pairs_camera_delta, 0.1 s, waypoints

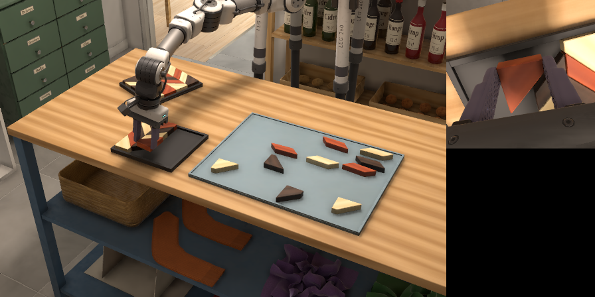R -222 -22 1701, -12 83 55, -86 -37 36, 48. Base. Camera 1009, -2 -82 -56

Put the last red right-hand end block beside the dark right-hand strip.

position x=+1 y=+0 z=-1 rotation rx=+0.0 ry=+0.0 rz=+0.0 grip=-10 | base forward=+0 left=-30 turn_left=+0.0
